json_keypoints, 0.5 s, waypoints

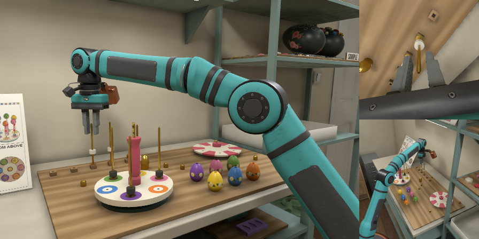R 642 678 143, 0 -1 -100, 43 90 -1, 22. Base. Camera -261 583 318, 96 -22 -16, -22 -98 1
{"arm": {"points": [643.0, 678.7, 263.4, 633.4, 658.9, 143.6, 651.4, 696.7, 143.2]}, "base": [0.0, 0.0, 0.000]}

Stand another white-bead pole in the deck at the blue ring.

{"arm": {"points": [641.9, 678.9, 260.2, 637.9, 668.8, 140.3, 646.8, 687.5, 140.2]}}
